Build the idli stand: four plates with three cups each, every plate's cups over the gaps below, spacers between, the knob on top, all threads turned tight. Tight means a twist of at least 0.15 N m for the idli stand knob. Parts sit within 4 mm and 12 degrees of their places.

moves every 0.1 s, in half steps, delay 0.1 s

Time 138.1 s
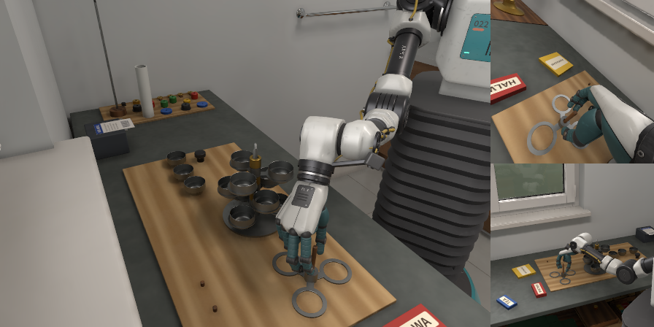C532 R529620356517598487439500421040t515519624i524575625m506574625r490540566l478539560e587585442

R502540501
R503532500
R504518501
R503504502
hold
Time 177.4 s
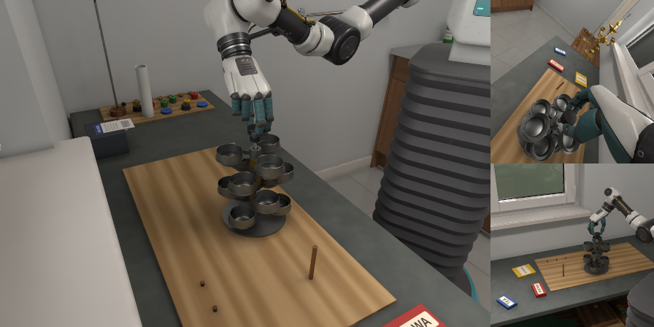C532 R504576402500600501538500408026t515526624i524567625m506567625r490543556l478542551e556546465

R504496501e505466504
Re503472502
Re502478501
hold
Re499488502
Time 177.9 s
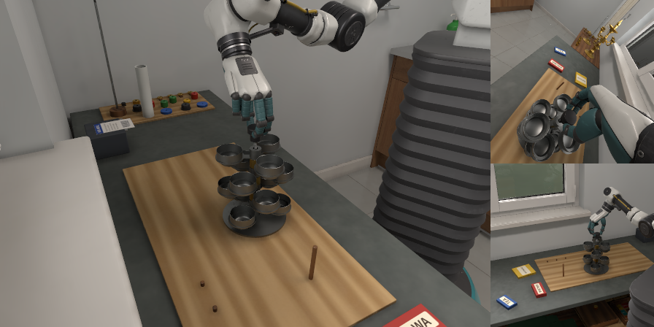C532 R504576402500600501538500408026t515526624i524567625m506567625r490543556l478542551e557538466

R503494502
hold
hold
hold
hold
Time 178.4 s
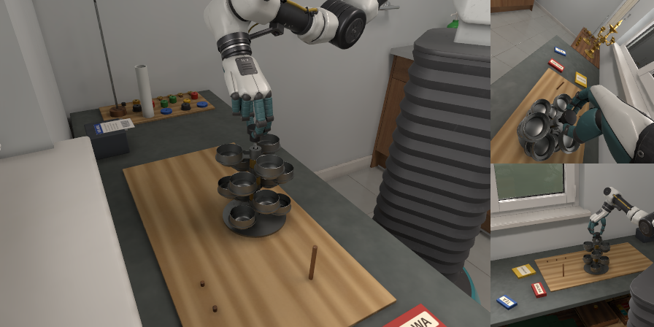C532 R504576402500600501538500408026t515526624i524567625m506567625r490543556l478542551e557537466

R504494501
R506496502499500502500
R508498503497498500500
R506498502
R504500501
R503500500
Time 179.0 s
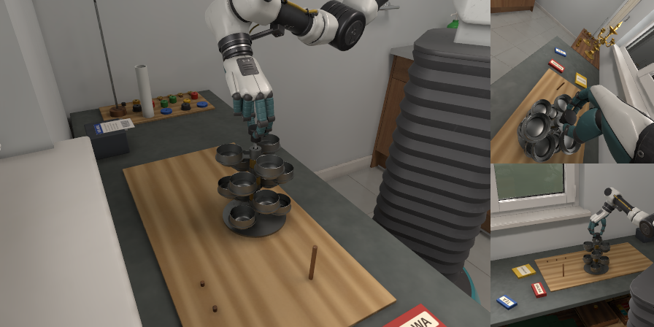C532 R504576403500600499539499408026t515526624i524567625m506567625r490543556l478542551e558538467

R503502500
R503502500
R504504501
R504506501
R504504501
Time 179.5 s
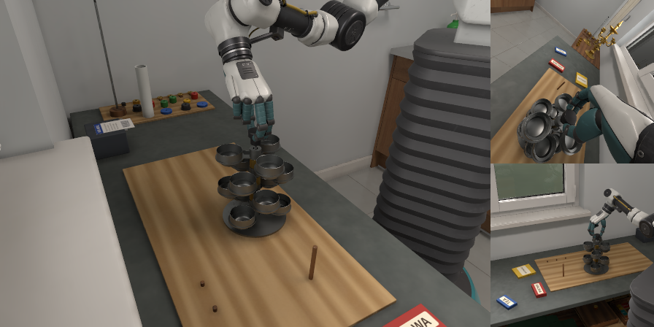C532 R504578402500600499539499408026t515526624i524567625m506567625r490543556l478542551e558538467

R504502501
R504502501
hold
R504496501t502514496
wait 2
R504496501500506500500t501507499i499496499m500497499
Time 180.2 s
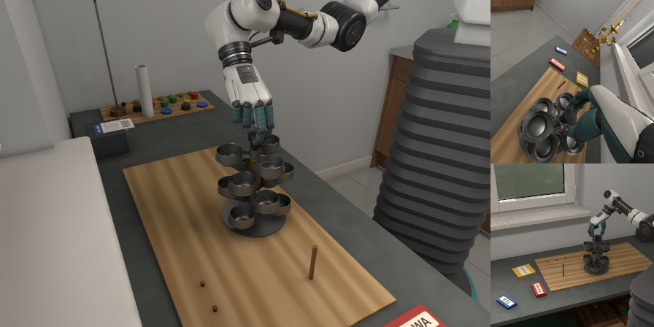C532 R504580402500600499539499408026t514526624i524567625m506567625r490543556l478542551e558539467

R503496500500514500500t500500501i500500501m500500501
R503496500500522500500t500501500i500499500m500499500
R503496500500532500500i500499500m500499500
R503498500502552501500
R503498500500574500500
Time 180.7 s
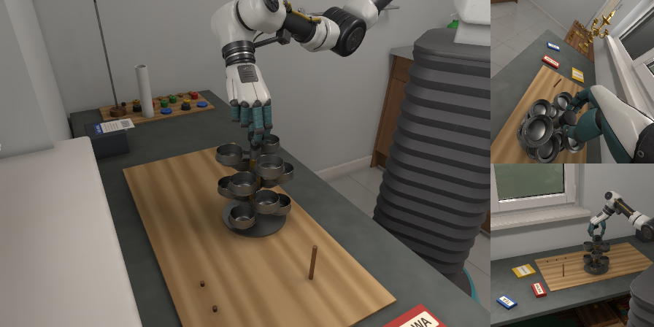C532 R504580402500600500524500403028t513524625i524567626m506568626r490543556l478542551e560543470

R504498501500584500500
R504496501500586500500t501504499m500499499
R503496500499586502500i500499499
R503498500499588502500t502504500m500498499
R503496500500588500500t503504500
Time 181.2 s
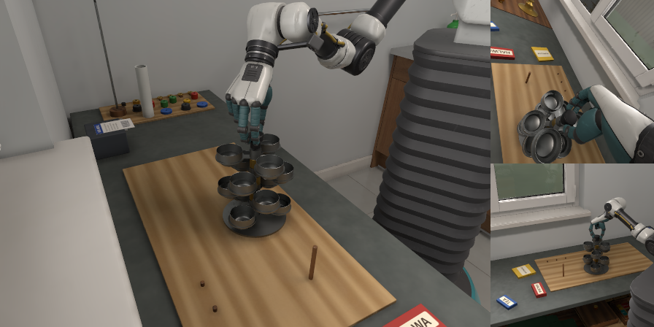C532 R504580402500600499454500411028t513524624i524567626m506568625r490543556l478542551e571557474

R503496500502586501500t503505499i499497499r500497510l501497508
R503496500502586501500t502510498i499495499m500496499r500498508l501498506
R503496500502586501500t502514497i499493499m500494498r500499502l501500502
R503496500500586500500t502514497l501501498
R503496500500588500500t502513497
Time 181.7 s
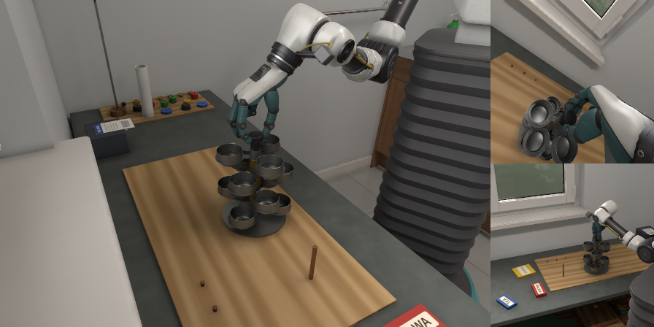C532 R504580402500600499405500470026t513526624i524567625m506567625r490541563l479540557e582558462

R503496500503588500500t502511498i499495499m500495499r500501497l500500498
R503496500503586500500t502508498i499496499m500496499l500500498
R503496500501586498500t502507498i499497499m500497499r500501497l500500498
R503496500500582500500t502504499i500498499m500498499l500501499
R503496500502568501500r500500501l500501500
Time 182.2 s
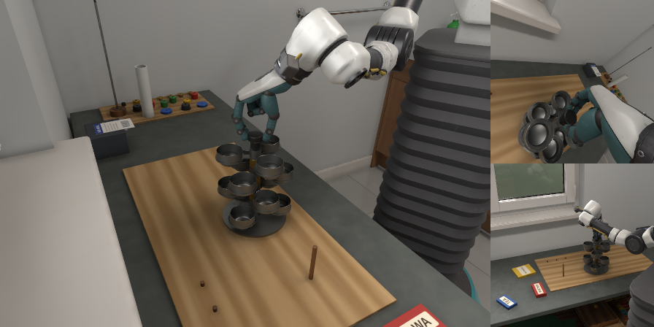C532 R504580402500600499411500546027t513525624i524567625m506567625r490542558l479540553e582546448

R504494501503548500500t503508499i499497500m500497499r500500501
R504494501501526498500t503512497i499494499m500494498
Rt503514497i499493499m500493498r500501498l500500499
R504496501500502500500t503512497m500494498
Rt503510498i499494499l500501498
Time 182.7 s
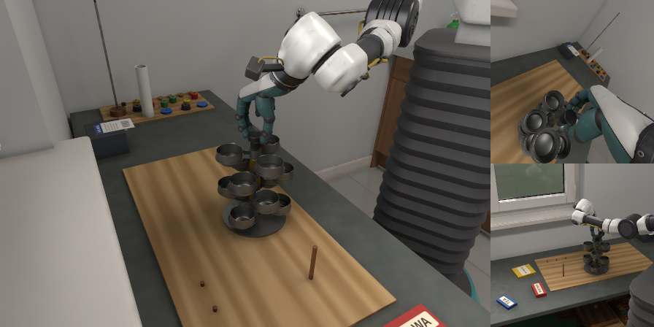C532 R504580402500600500435500576026t513526624i524567625m506567625r490542558l478541553e578532441

Rt503509499i499496499m500496499r500501499
R503496500t502506499i499497499m500497499
R503496500500498500500t500503500i500499500m500499500r499500500l500499501
R503494500500494500500t500499500i500501500m500501500r500499501
R503494500500484500500t500497500i500503500m500503500
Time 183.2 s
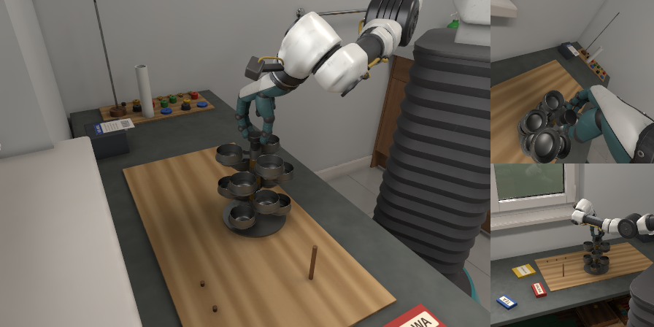C532 R504580402500600500435500576027t513526624i524568626m506568625r490543556l478542551e578532441

R502494501500472500500t500495500i500504500m500505500
R503494502500452500500i500504500
R503496502500432500500t501498500i500504500m500502500r500500502l501500502
R503496502500416500500i500502500r500499504
R503496502500406500500l501498505
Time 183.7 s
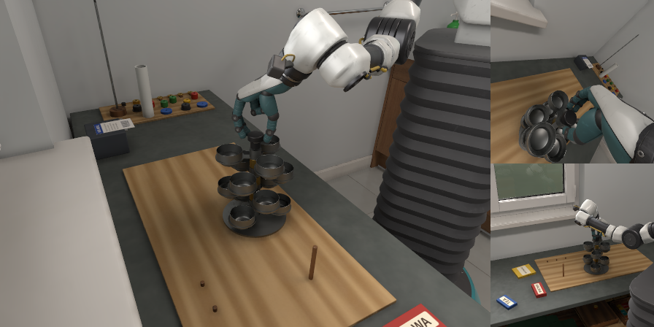C532 R504579402500600500413500549037t513521625i524573626m506573626r490542558l478541552e582545447

R503496502499400502500t501500500r500500504l500499504
R502496501499398502500l500500503
R503496500500396500500r500500502l500500502
R503496500500396500500i500499500r500500502
R503496500499398502500l500500501
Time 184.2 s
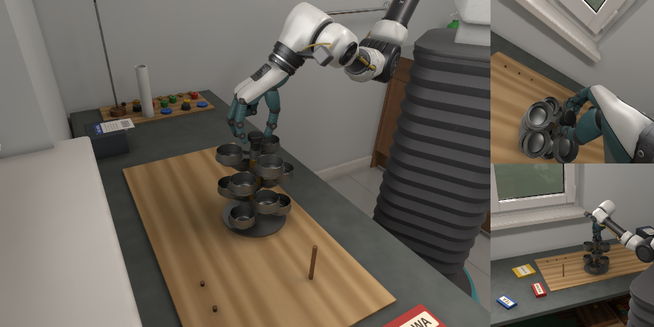C532 R504579402500600500408500461038t514521625i524574626m506573626r490542563l478540558e581558463

R503494500499398502500r500499501l500500501
R503496500500396500500r500499501
R502496501501396498500
R502494501500400497500r500499501
R502494501498406499500
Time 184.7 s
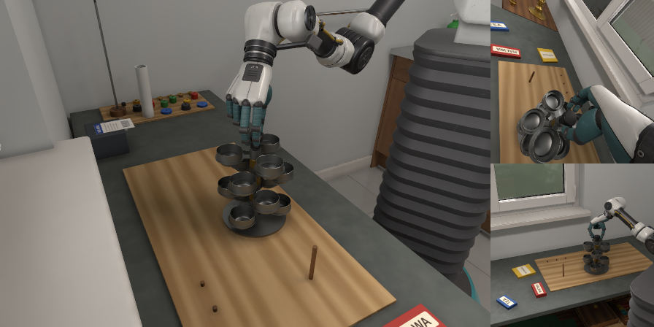C532 R504580402499600501477500403037t514521625i524573626m506573626r490541565l478539559e567553474

R504494501498414499500
R504494501500432500500
R504494501500454500500
R506494502500476500500
hold
